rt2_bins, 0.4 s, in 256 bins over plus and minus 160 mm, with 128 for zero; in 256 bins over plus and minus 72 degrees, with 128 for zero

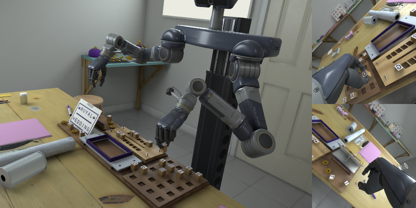R 415 -360 184, 0 0 -100, 98 18 0, 13, tips 15 27 124, 15 67 126, 7 43 74, -10 40 66, -22 39 60. L 430 147 90, 0 0 -100, -100 0 0, 5, tips 15 -33 124, 16 -62 125, 7 -44 65, -10 -41 58, -22 -41 52. Base. Camera 1062 742 530, -66 -69 -32, -74 66 10

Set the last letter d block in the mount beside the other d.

0 128 128 128 128 128 128 223 128 128 128 128 128 128 128 128 128 128 128 128 128 128 128 118 58 127 128 128 128 255 128 128 128 128 128 128 128 128 128 128 128 128 128 128 128 128 128 128
